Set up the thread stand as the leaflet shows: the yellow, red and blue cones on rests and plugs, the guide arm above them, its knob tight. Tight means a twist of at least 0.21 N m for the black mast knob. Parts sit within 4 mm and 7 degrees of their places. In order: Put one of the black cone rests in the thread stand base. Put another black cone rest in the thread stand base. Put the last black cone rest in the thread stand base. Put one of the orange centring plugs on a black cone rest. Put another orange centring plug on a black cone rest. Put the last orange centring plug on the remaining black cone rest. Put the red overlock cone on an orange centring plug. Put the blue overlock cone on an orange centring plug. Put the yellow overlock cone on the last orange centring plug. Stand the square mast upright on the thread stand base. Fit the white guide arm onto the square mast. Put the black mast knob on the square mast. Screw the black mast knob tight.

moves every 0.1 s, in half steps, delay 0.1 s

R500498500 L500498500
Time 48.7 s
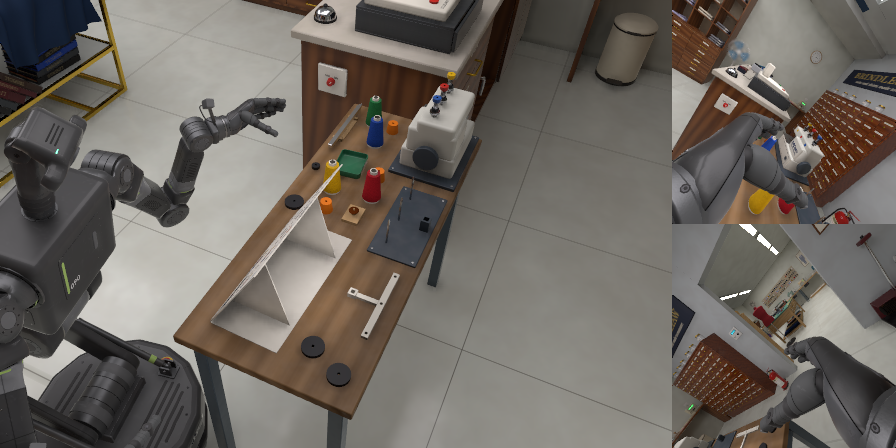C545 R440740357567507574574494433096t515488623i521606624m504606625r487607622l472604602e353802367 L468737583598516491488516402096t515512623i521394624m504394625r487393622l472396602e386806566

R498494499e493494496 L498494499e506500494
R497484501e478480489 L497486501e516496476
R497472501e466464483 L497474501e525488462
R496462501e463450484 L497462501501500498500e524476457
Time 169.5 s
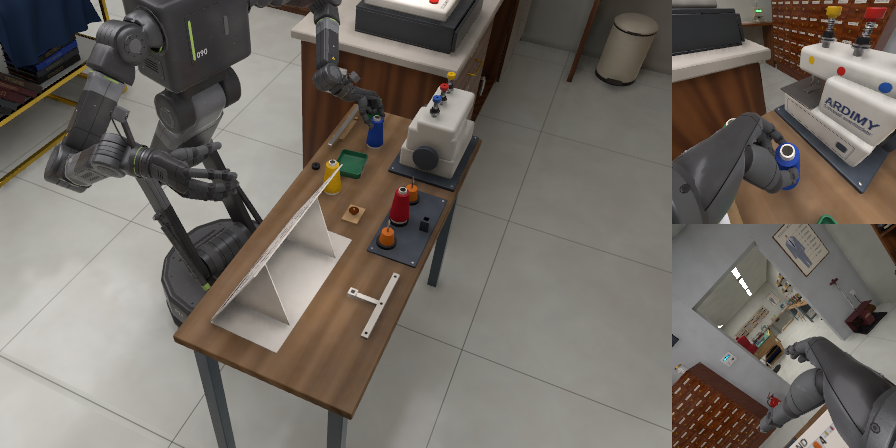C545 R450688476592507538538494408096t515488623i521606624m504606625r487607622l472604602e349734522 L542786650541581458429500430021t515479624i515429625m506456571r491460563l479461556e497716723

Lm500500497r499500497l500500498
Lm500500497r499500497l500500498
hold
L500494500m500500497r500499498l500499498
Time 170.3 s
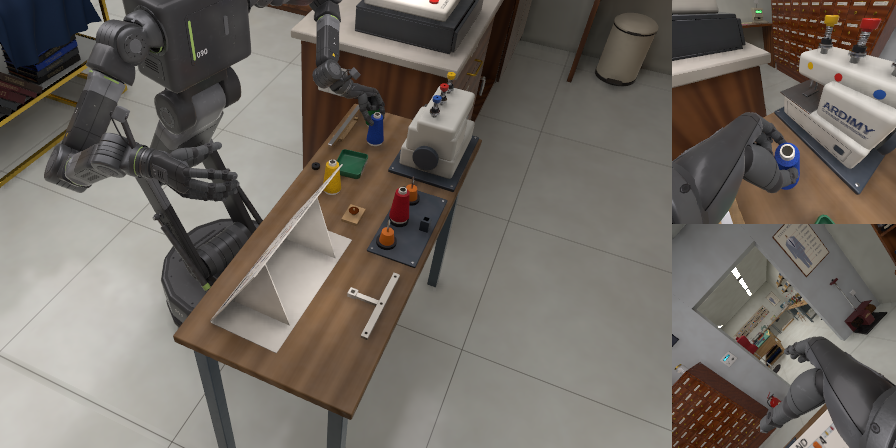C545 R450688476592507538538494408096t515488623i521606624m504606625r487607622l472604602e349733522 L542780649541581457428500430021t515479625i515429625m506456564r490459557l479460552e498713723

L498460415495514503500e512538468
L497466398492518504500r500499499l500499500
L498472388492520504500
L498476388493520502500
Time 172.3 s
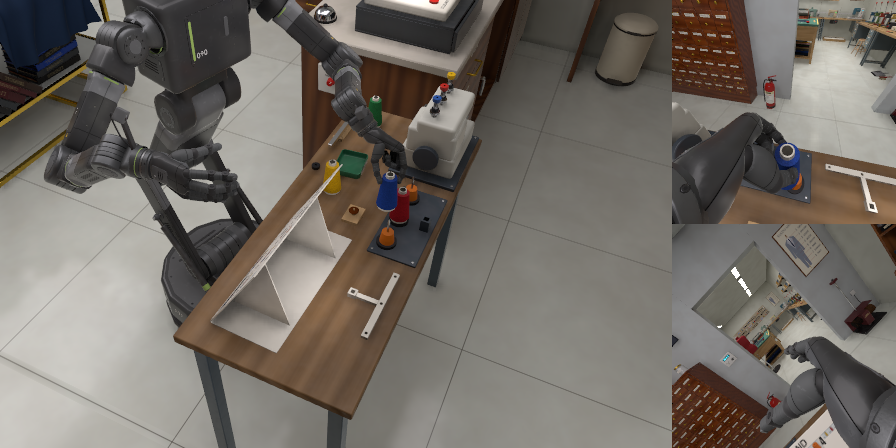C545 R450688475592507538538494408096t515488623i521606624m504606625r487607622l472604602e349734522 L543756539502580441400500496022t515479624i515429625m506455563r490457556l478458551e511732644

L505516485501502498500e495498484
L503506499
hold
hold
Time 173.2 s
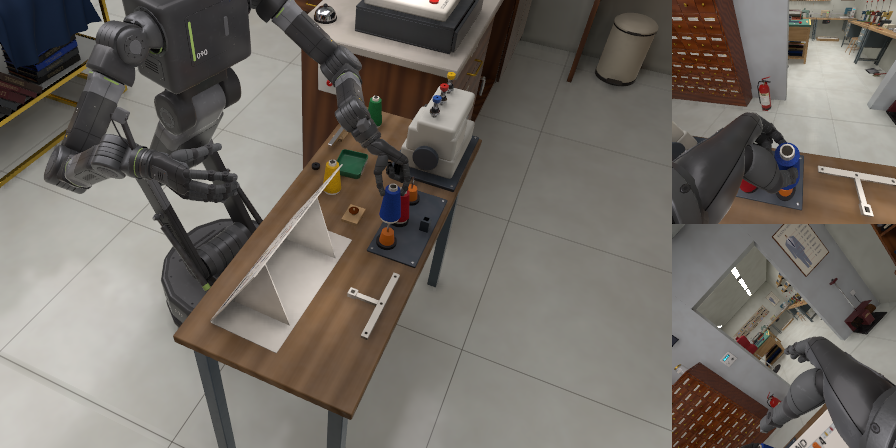C545 R450688475592507538538494408096t515488623i521606624m504606625r487607622l472604602e349734522 L544759535502581441400501498022t515479624i515429625m506455563r490457556l478458551e511732642

hold
hold
L499524502
L501550503
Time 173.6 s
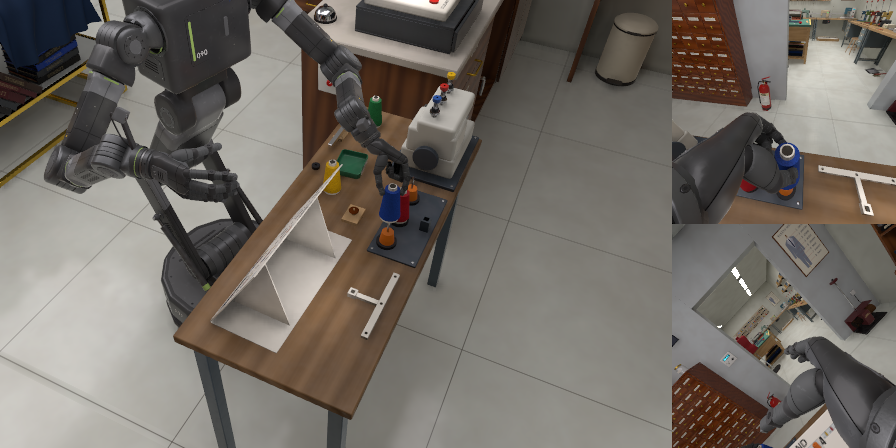C545 R450688475592507538538494408096t515488623i521606624m504606625r487607622l472604602e349734522 L544760536502581441400501497022t515479624i515429625m506455563r490457556l478458551e510732642

L499566504
L499558502
L499550504
L499540504
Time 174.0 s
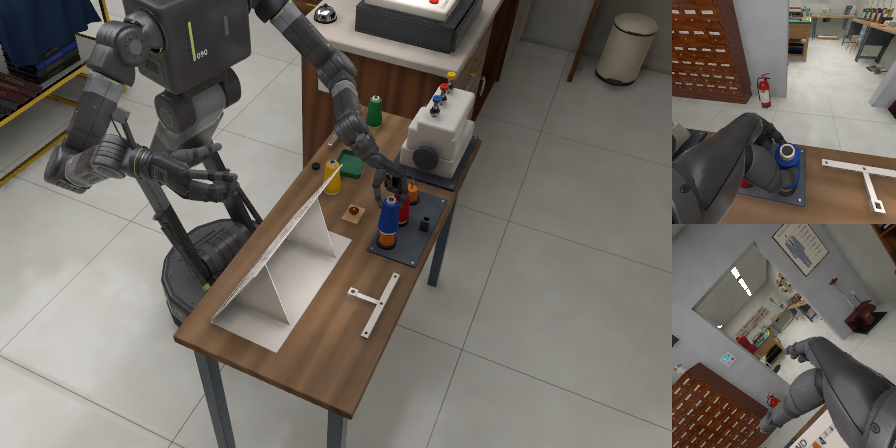C545 R450688475592507538538494408096t515488623i521606624m504606625r487607622l472604602e349734522 L544773536502581441400501498022t515479624i515429625m506455563r490457556l478458551e507737642

L499534504
L499532502
L499528502e497502497
L499524502
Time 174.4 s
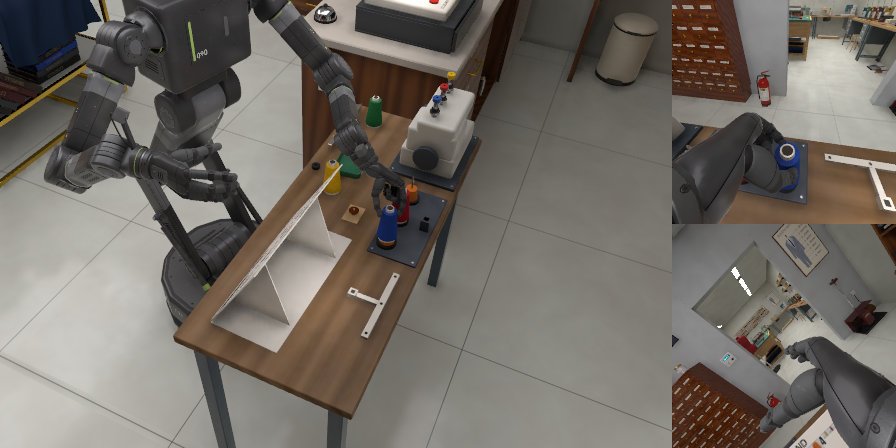C545 R450688475592507538538494408096t515488623i521606624m504606625r487607622l472604602e349734522 L544780536502581441400501498022t515479624i515429625m506455563r490457556l478458551e505738642

hold
L499502504
hold
L501498504
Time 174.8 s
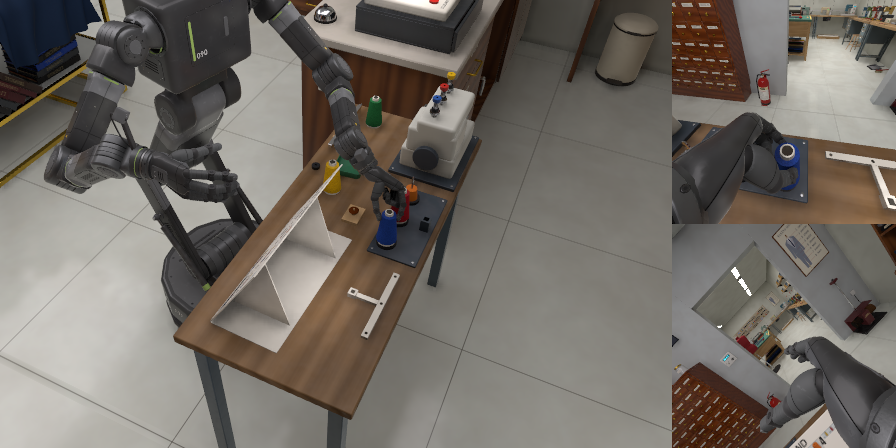C545 R450688475592507538538494408096t515488623i521606624m504606625r487607622l472604602e349734522 L544782536502581441400501498022t515479624i515429625m506455563r490457556l478458551e505738642

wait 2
Lt502486497i502515497
Lt501495499i501505499
Lt500501500i500499500
Lt500501500i500499500
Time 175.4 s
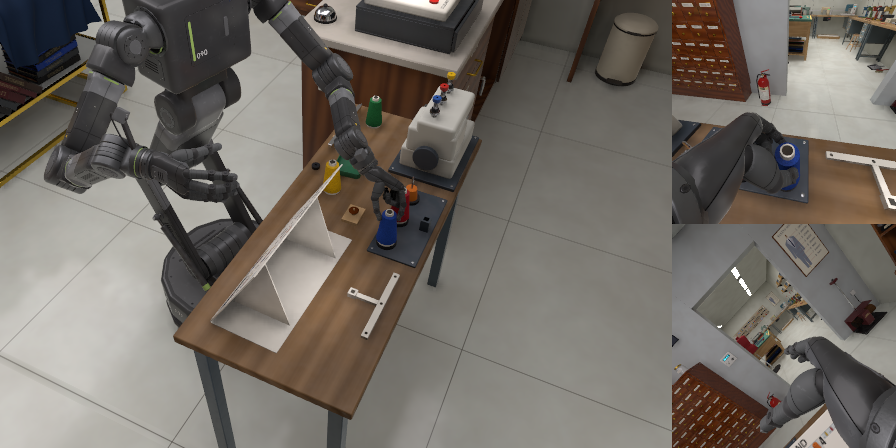C545 R450688475592507538538494408096t515488623i521606624m504606625r487607622l472604602e349734522 L544782536502581441400501497023t515480624i515428626m506455563r490457556l478458551e505738642

Lt500502500i500498500
L499498502t500502500i500498500
Lt500505500i500494500m500500502r500501501l500501501
Lt500507500i500492500m500501506r500503503l500500503
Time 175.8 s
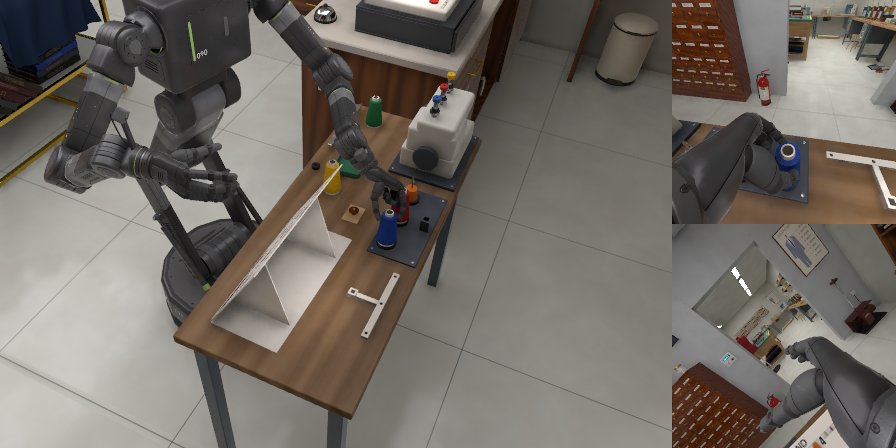C545 R450688475592507538538494408096t515488623i521606624m504606625r487607622l472604602e349734522 L544782536502581441400501497027t515482624i515426626m506455563r490457556l478458551e505738642

Lm500502507r500502506l500501504
Lt500503500m500501507l501502506
Lm500500506r500500503
Lr500500502l500500502
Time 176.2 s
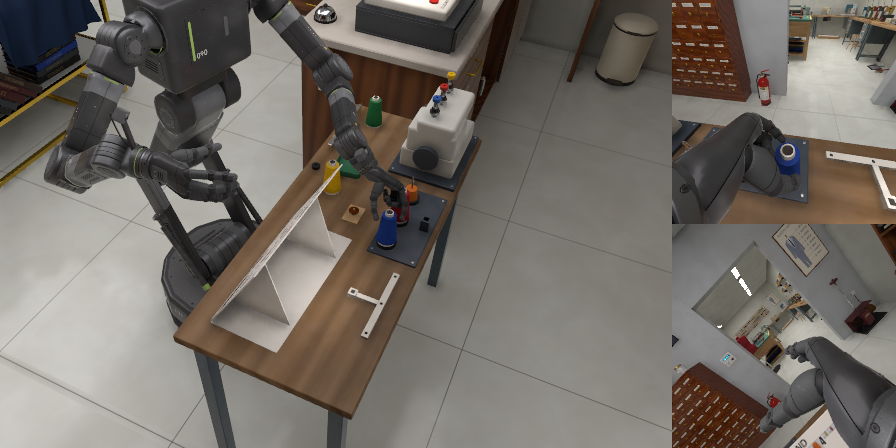C545 R450688475592507538538494408096t515488623i521606624m504606625r487607622l472604602e349734522 L544782536502581441400501497036t515488624i515418626m506457572r490460562l479460557e505738642

Lr500500502l500500502
Lr500500502
Lr500500502
Lr500500502
Ll501501501
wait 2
L499472502
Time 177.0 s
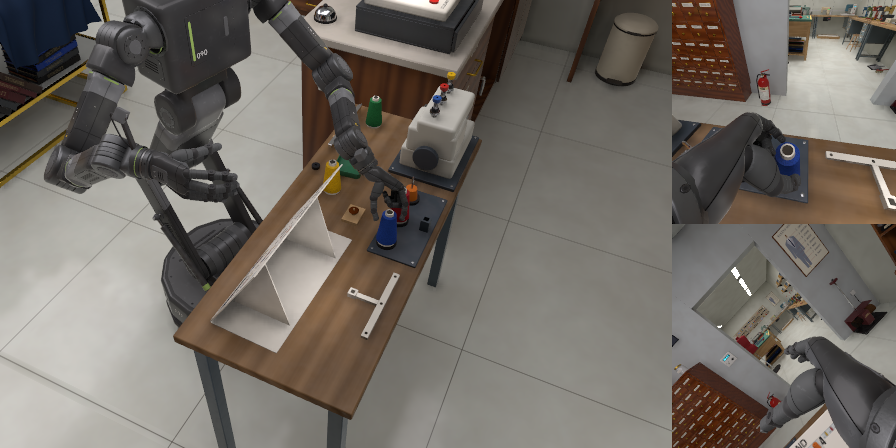C545 R450688475592507538538494408096t515488623i521606624m504606625r487607622l472604602e349734522 L544782536502581441400501497036t515488624i515418626m506456574r490460566l479461560e505738642

L499446504
L493440515
L484456531499502502500
L470474553
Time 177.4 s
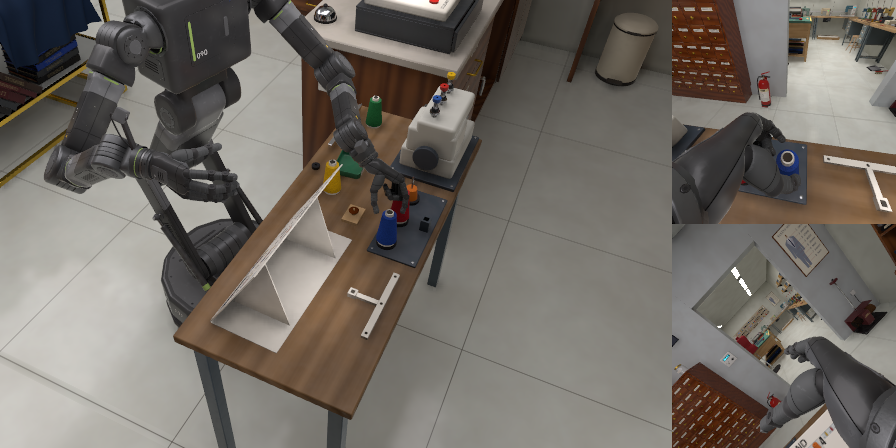C545 R450688475592507538538494408096t515488623i521606624m504606625r487607622l472604602e349734522 L543773537502581441400501497036t515488624i515418626m506456574r490460566l479461560e507737645

L458488573500502500500e508512574
L448500588500502500500e503514587
L445504594500504500500e500512592
L443504593e494510591
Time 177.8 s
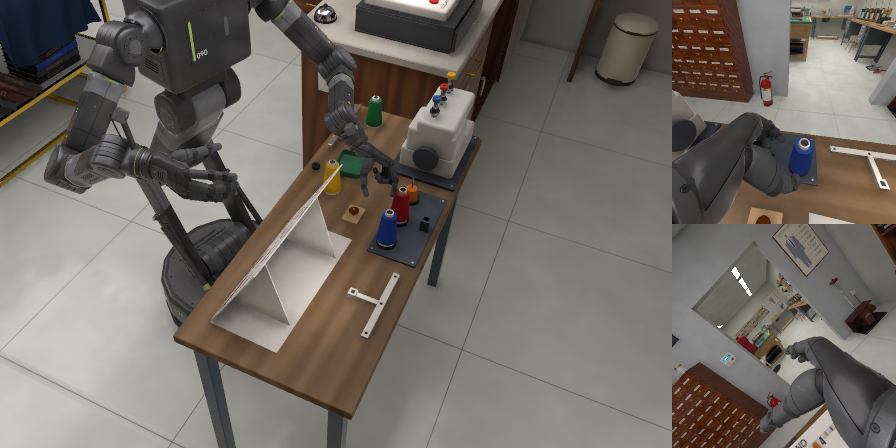C545 R450688476592507538538494408096t515488623i521606624m504606625r487607622l472604602e349734522 L536771550501581441400501499036t515488624i515418626m506456574r490460566l479461560e508739657

L441500592500504500500e492506590
L439496592499504502500e491500587
L440492590499504502500e491494585
L441488590502504501500e490486583
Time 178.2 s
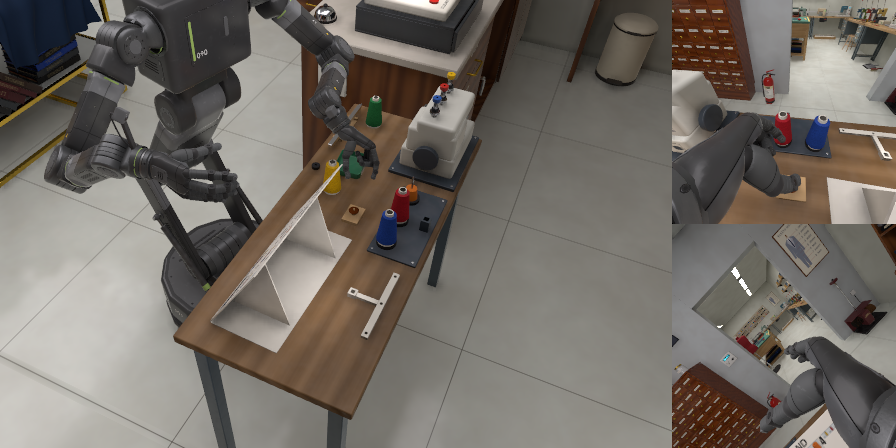C545 R450688476592507538538494408096t515488623i521606624m504606625r487607622l472604602e349734522 L524771568500581441400500501036t515488624i515418626m506456574r490460566l479461560e506741675

L440488588502504501500e489482580
L443492585e486480575
L449500574499502502500
L464512552
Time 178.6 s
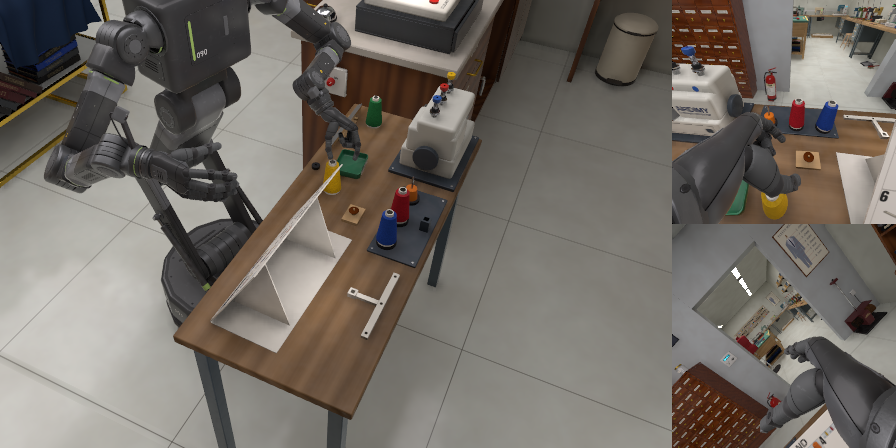C545 R450688476592507538538494408096t515488623i521606624m504606625r487607622l472604602e349734522 L512769586498581442400500503036t515488624i515418626m506456574r490460566l479461560e504737692

L479522531
L491520514
hold
hold
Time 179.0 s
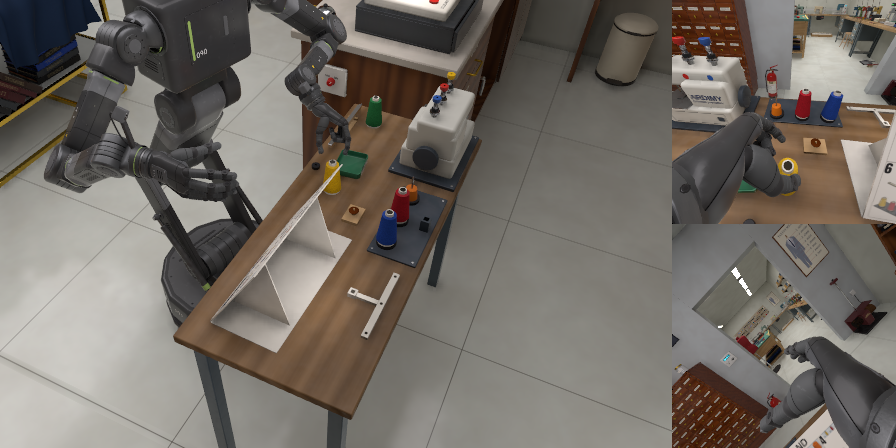C545 R450688476592507538538494408096t515488623i521606624m504606625r487607622l472604602e349734522 L506772593498581441400500504036t515488624i515418626m506456574r490460566l479461560e501736699

hold
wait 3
L503500499
hold
hold
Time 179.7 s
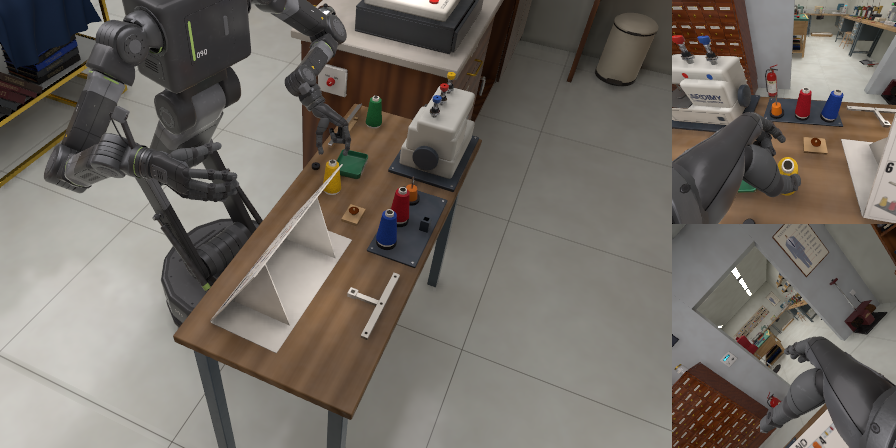C545 R450688476592507538538494408096t515488623i521606624m504606625r487607622l472604602e349734522 L506772593498581441400500504036t515488624i515418626m506456574r490460566l479461560e501736699

hold
L499522502
L497544501503500499500
L497556501
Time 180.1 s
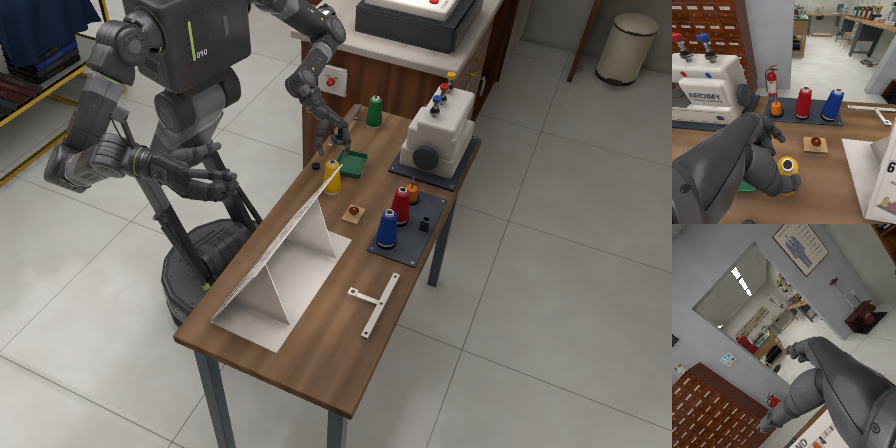C545 R450688476592507538538494408096t515488623i521606624m504606625r487607622l472604602e349734522 L506777593498581442400500504036t515488624i515418626m506456574r490460566l479461560e500738699

L498548499e492510498
L502540501e496506501
L502532501
L502518501
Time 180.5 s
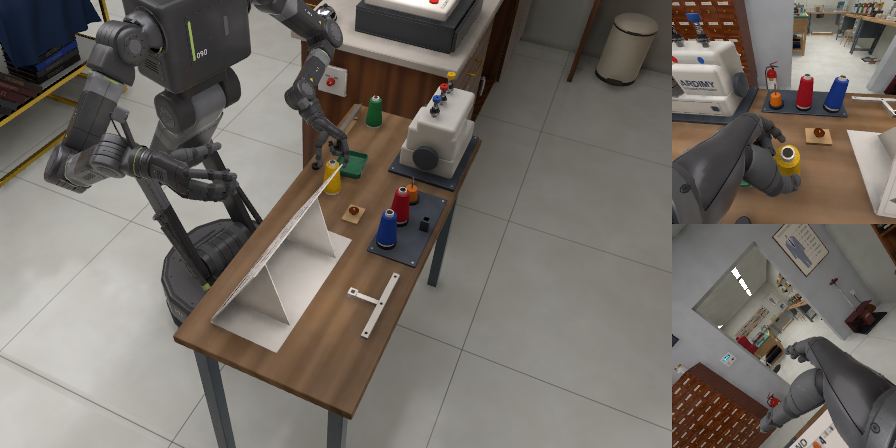C545 R450688476592507538538494408096t515488623i521606624m504606625r487607622l472604602e349734522 L506785593498582442400500504036t515488624i515418626m506456574r490460566l479461560e498740699

L499506502
hold
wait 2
Lt500495500i500505500
hold
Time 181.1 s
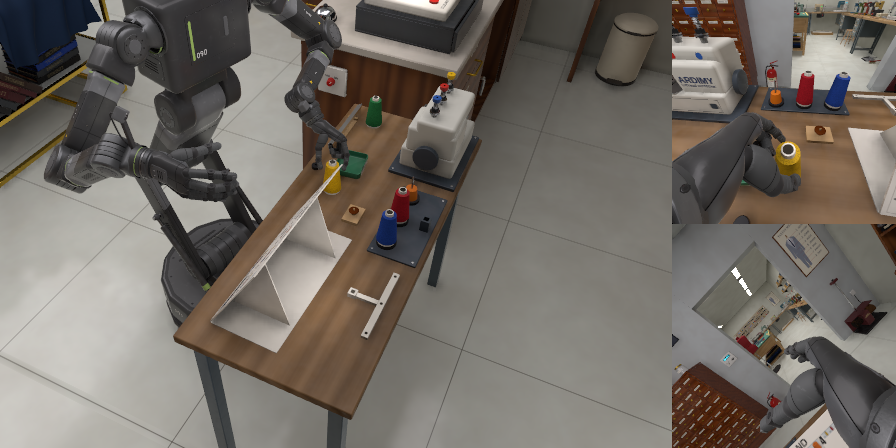C545 R450688476592507538538494408096t515488623i521606624m504606625r487607622l472604602e349734522 L506786593498582442400500504036t515488624i515418626m506456574r490460566l479461560e497740699

Lt500495500i500505500
Lt500496500i500505500
Lt500496500i500505500
Lt500496500i500506500
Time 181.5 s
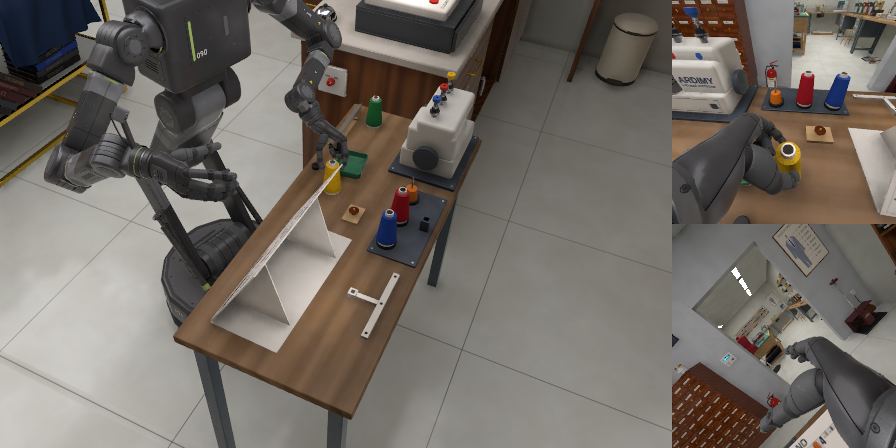C545 R450688476592507538538494408096t515488623i521606624m504606625r487607622l472604602e349734522 L506786593498582442400500504026t515482624i515425626m506456574r490460566l479461560e497740699

Lt500496500i500506500
Lt500499500i500502500
Lt500493499i500508498m500500499r500500499l500500499
Lt501486497i502515496m500500497r500500497l500500497
Lt501481496i502519495l501500497
Lm500500497r500500497
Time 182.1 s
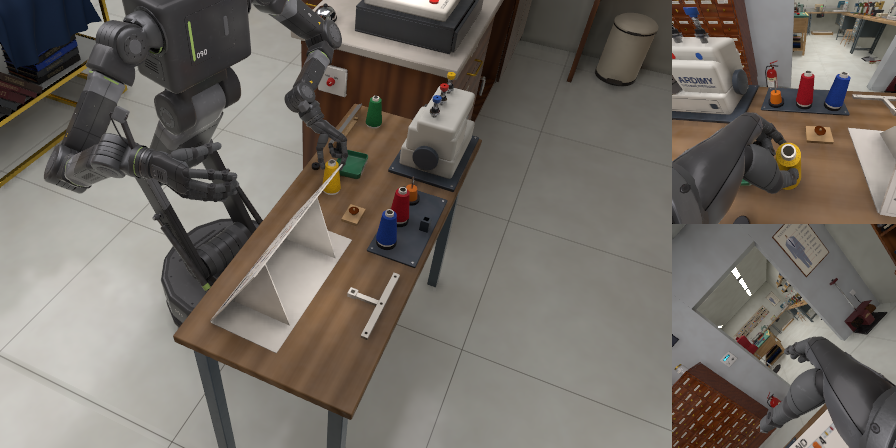C545 R450688476592507538538494408096t515488623i521606624m504606625r487607622l472604602e349734522 L506786593498582442400500504022t515479624i515430625m506456571r490460563l479461557e498740699

Lt501480495i502519495m500500497r500500497l501500497
Lm500500497
Lm500500497r500500497
Lm500500497r500500497l500500498
hold
L502494501t502481496m500500497r499499498l500499498
L502472501
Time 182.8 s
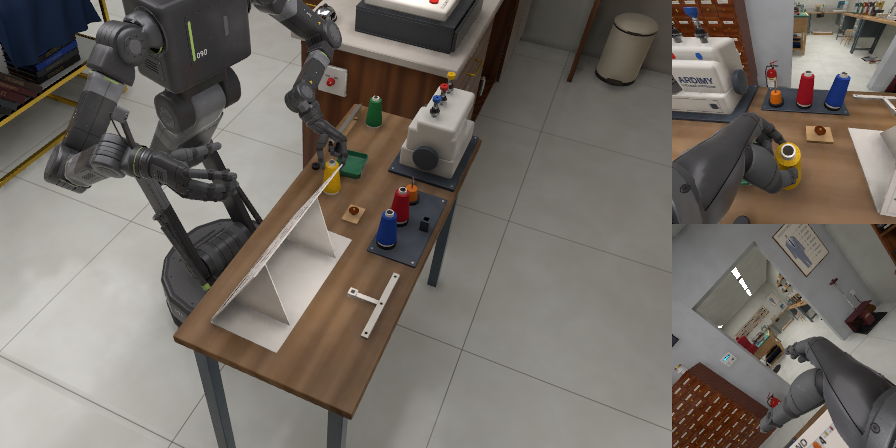C545 R450688476592507538538494408096t515488623i521606624m504606625r487607622l472604602e349734522 L506786593498582442400500504021t515479624i515429625m506456566r491460558l479461553e498740699

L509446499
L529438495m500499498r500499499l500499499
L551444491502498501500
L580454486502496501500e540466488
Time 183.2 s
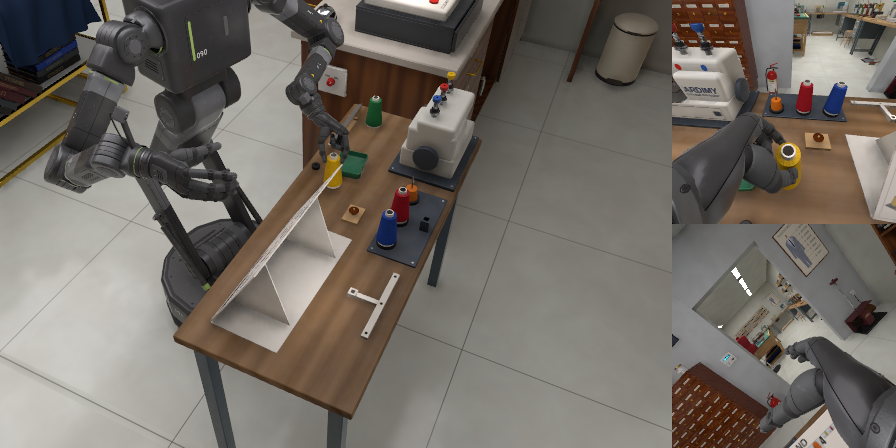C545 R450688476592507538538494408096t515488623i521606624m504606625r487607622l472604602e349734522 L509777592498582442400500504022t515479624i515430625m507456563r490459557l479459552e502736698

L598464483501496503500r500499499l500499499e543464484
L607468482502496501500e539466483
L605468481502496501500e533472481
L605460481500494500500r499498499e530472478
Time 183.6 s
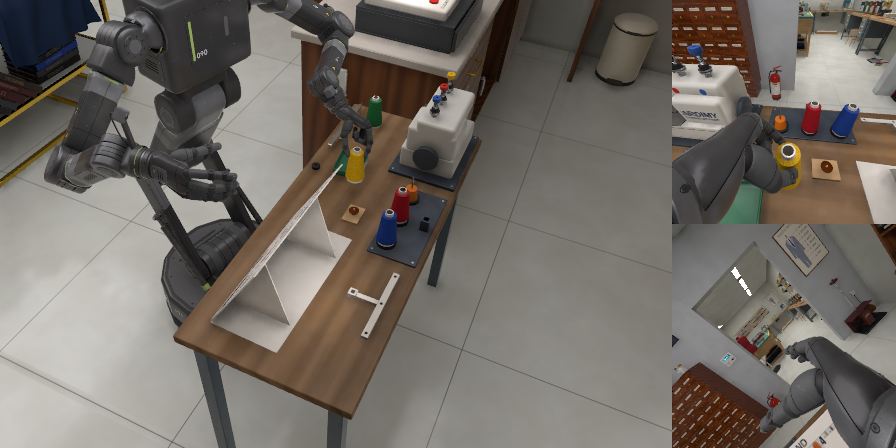C545 R450688476592507538538494408096t515488623i521606624m504606625r487607622l472604602e349734522 L526771589499582443400499501022t515479624i515430625m507455562r490458556l478458551e508731696

L602458483498494499500e528476478
L600454482498494499500e527476475
L598454481498496499500
L592458483498496499500
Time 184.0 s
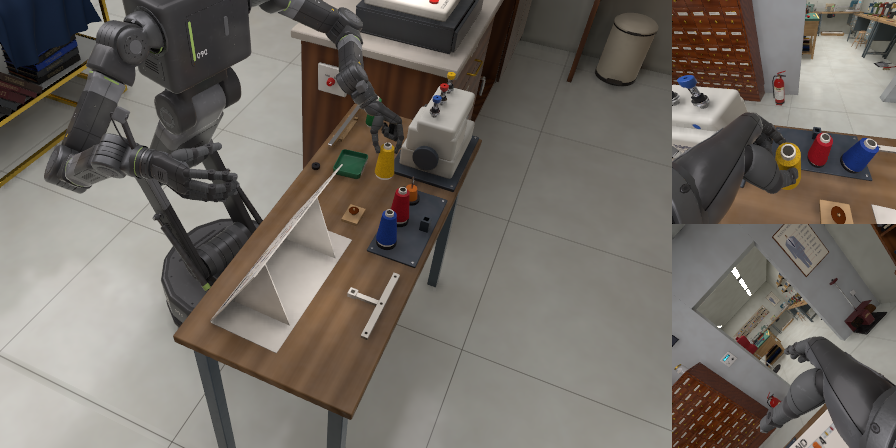C545 R450688476592507538538494408096t515488623i521606624m504606625r487607622l472604602e349733522 L550761585501582443400499497022t515479624i515430625m507455562r490457556l478458551e515725689

L583468485
L560490490498498499500
L535508495499498497500
L515512499499498497500
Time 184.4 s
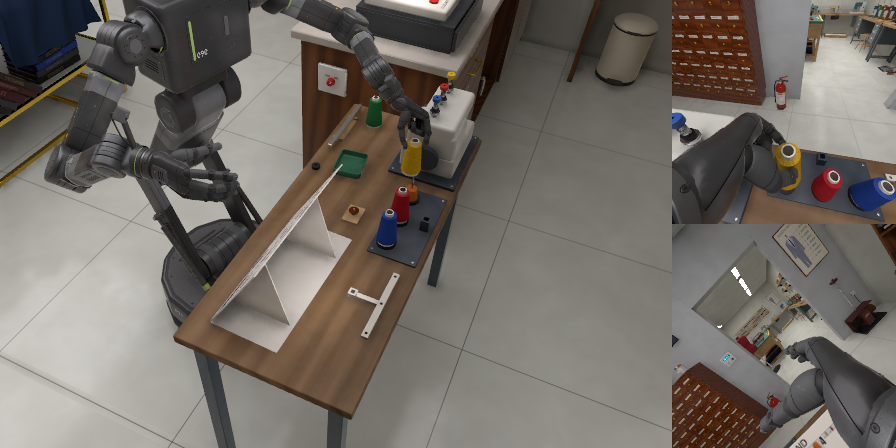C545 R450688476592507538538494408096t515488623i521606624m504606625r487607622l472604602e349734522 L565757582502582442400499495022t515479624i515430625m507455562r490457556l478458551e517724685

hold
hold
hold
hold
hold
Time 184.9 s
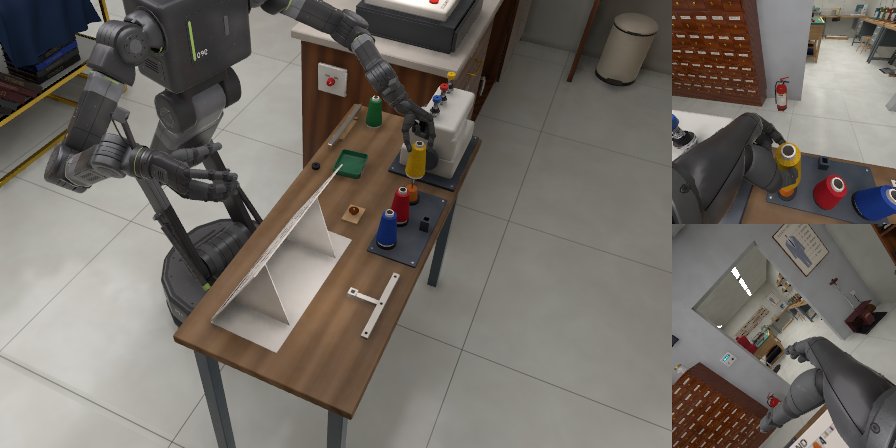C545 R450688476592507538538494408096t515488623i521606624m504606625r487607622l472604602e349734522 L566758581503581442400500495022t515479624i515430625m507455562r490457556l478458551e517724684

L497498503
hold
hold
hold
L500524500
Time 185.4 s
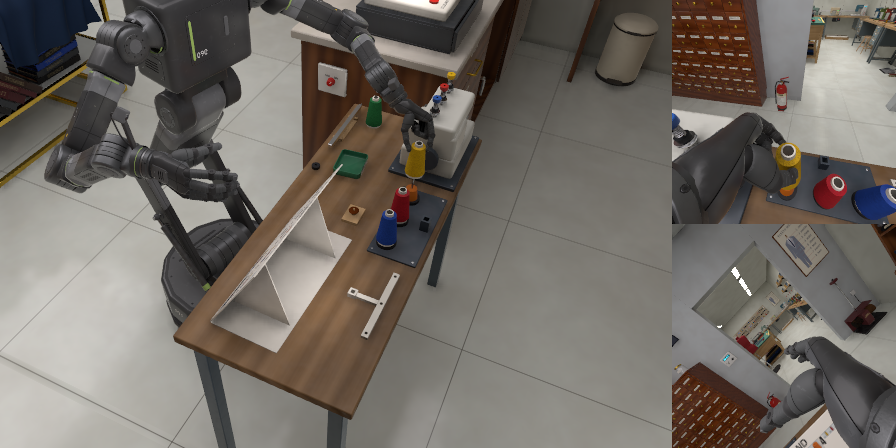C545 R450688476592507538538494408096t515488623i521606624m504606625r487607622l472604602e349734522 L566758581503581442400500495022t515479624i515430625m507455562r490457556l478458551e517724684

L498550499
L497566501e489522496
L499560502e490518497
L499552502
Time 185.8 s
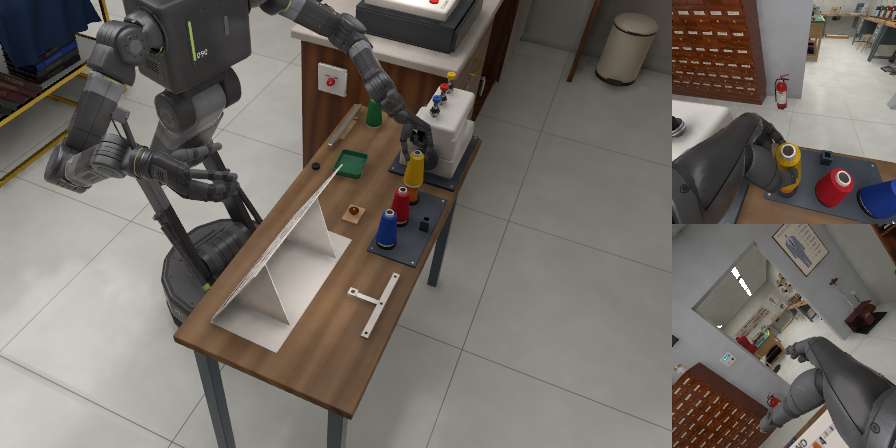C545 R450688476592507538538494408096t515488623i521606624m504606625r487607622l472604602e349734522 L566770581503582442400500495022t515479624i515430625m507455562r490457556l478458551e515728684

L500540500
L499534502
L497532501
L499528502
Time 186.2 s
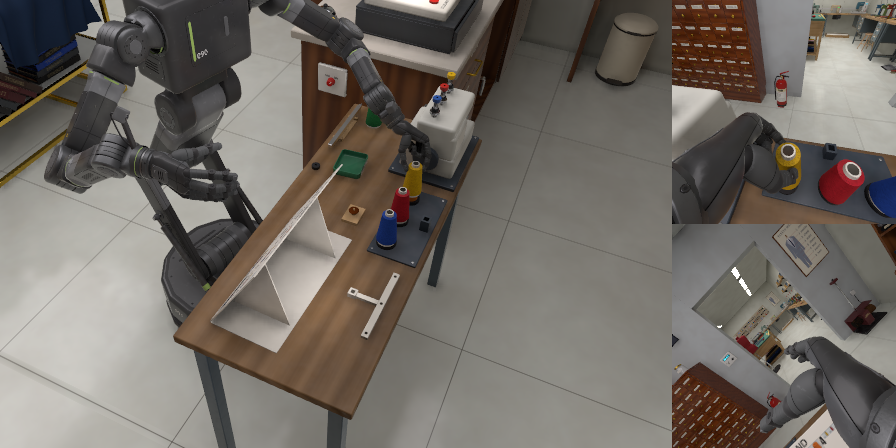C545 R450688476592507538538494408096t515488623i521606624m504606625r487607622l472604602e349734522 L566778581503581442400500495022t515479624i515430625m507455562r490457556l478458551e513731682

L499522502
L499514502t501481495
hold
hold
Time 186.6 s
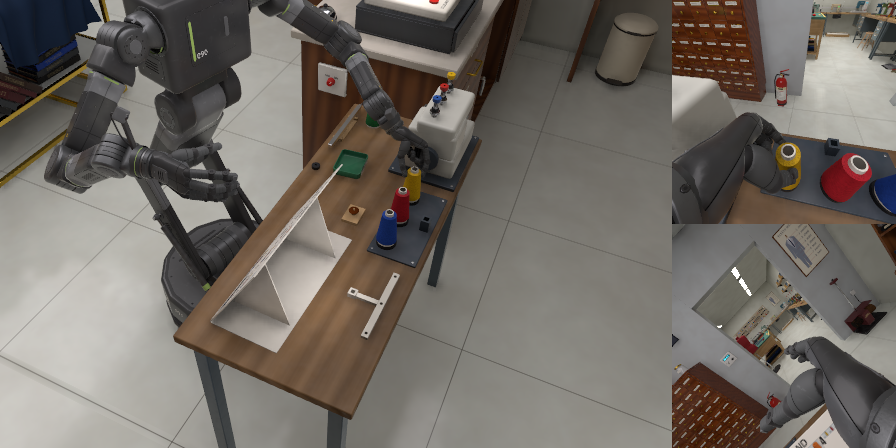C545 R450688476592507538538494408096t515488623i521606624m504606625r487607622l472604602e349734522 L566782581503581442400500495022t514479624i515430625m507455562r490457556l478458551e512733682

hold
Lt501490498i502510498
Lt501500500i500501500
Lt500501500i500499500
Lt500501500i499498500
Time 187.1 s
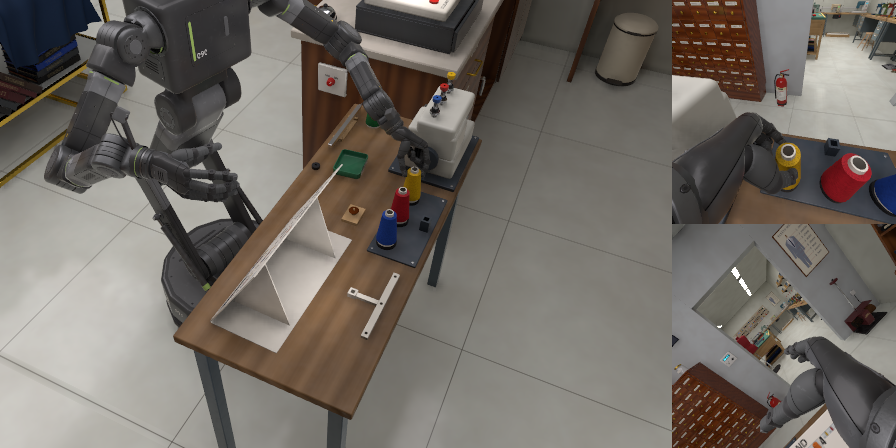C545 R450688476592507538538494408096t515488623i521606624m504606625r487607622l472604602e349734522 L566782581503581442400500495023t514480624i515429626m507455562r490457556l478458551e512733682

Lt500501500i500498500
Lt500502500i500498500
Lt500508500i500492500m500501504r500502504l500501503
Li500492500m500501506r500501504
Lt500504500m500500506r500502507l501502506
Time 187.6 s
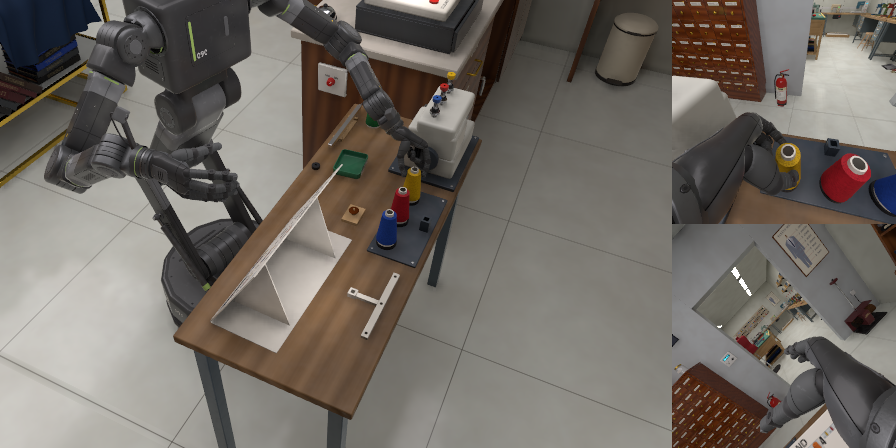C545 R450688476592507538538494408096t515488623i521606624m504606625r487607622l472604602e349734522 L566782581503581442400500495029t514484624i515424626m507456563r490457556l478459552e512733682

Lt501501500m500500506r500500504l500501503
Lm500500506r500500503l500500503
Lr500500502l500500502
Lr500500502
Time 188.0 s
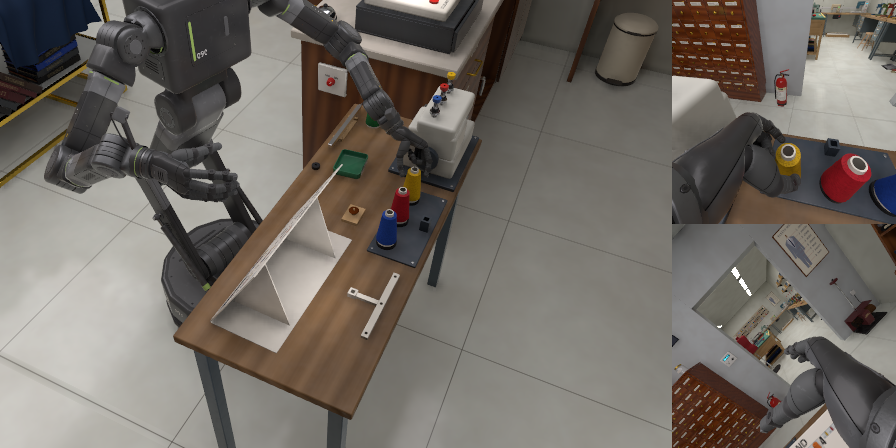C545 R450688476592507538538494408096t515488623i521606624m504606625r487607622l472604602e349734522 L566782581503581442400500495036t515488624i515419626m507456572r490459563l478460557e512733682

Lr500500502
Lm500500501l501500501
Lr500501501
L499484502
L499460502r500501501l500501501
L501440503
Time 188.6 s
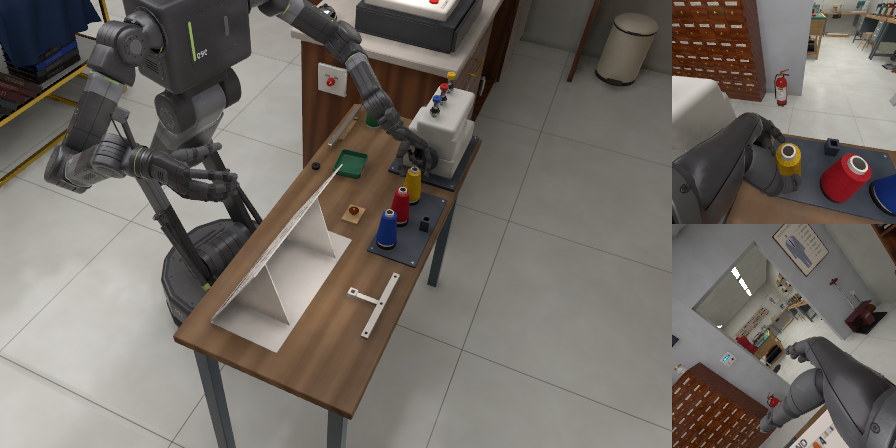C545 R450688476592507538538494408096t515488623i521606624m504606625r487607622l472604602e349734522 L565781581503581442400500495036t515488624i515418626m506456574r490459565l479460559e512732682

L499438502e516472509
L499454502
L499474502
hold
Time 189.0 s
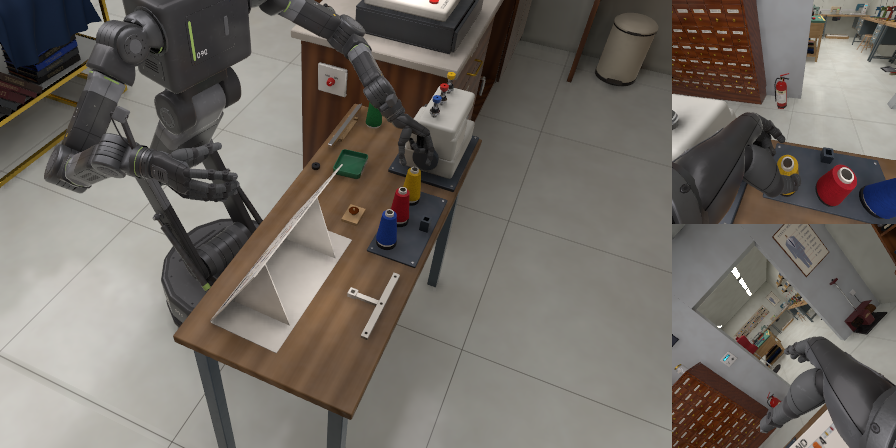C545 R450688476592507538538494408096t515488623i521606624m504606625r487607622l472604602e349734522 L566769581503581442400500495036t515488624i515418626m506456574r490460566l478461560e515728684

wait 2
Li501499500
Lt500505501i502493501m499499511
Lt500514501i505488501m498486535
Lt500520499i505480499m499463546
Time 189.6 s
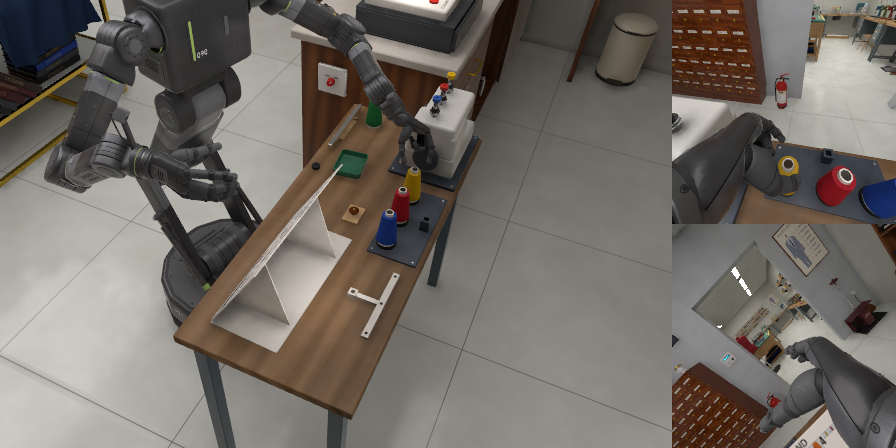C545 R450688476592507538538494408096t515488623i521606624m504606625r487607622l472604602e349734522 L566769581503581442400500495038t515489624i516416626m506457577r490460566l478461560e515728684

Lt500518498i506486499m501443537
Li505489498m502457516
Li503496499m501474502
Lm500489499
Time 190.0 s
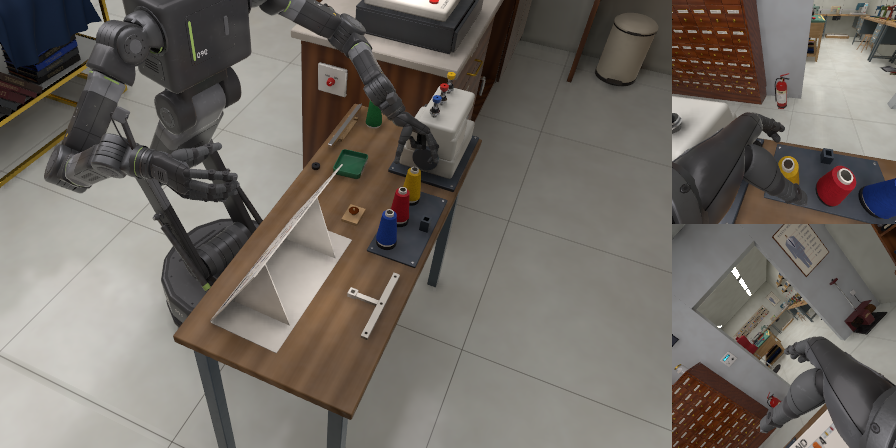C545 R450688476592507538538494408096t515488623i521606624m504606625r487607622l472604602e349734522 L566769581503581442400500495095t515511623i523397625m506405626r490460566l478461560e515728684

hold
L498488506t500495501i500506501m500508500
L495468515502502501500t500490501i500512501m500512500
L491444533506504502500t500486501i500512500m500512500
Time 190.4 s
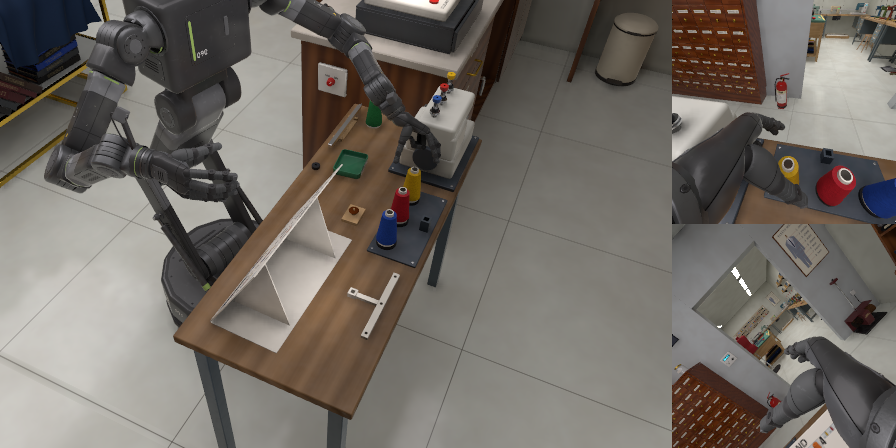C545 R450688476592507538538494408096t515488623i521606624m504606625r487607622l472604602e349734522 L565768582503581442400500495095t515509624i524399626m506400625r490460566l478461560e516726685

L485428552510508503500t500487500i500511500m500511500
L479422567513510504500t500488500i500511500m500512500
L475420576513510504500t500488500i500512500m500512500
L474422580515510505500t500487500i500511500m500512500
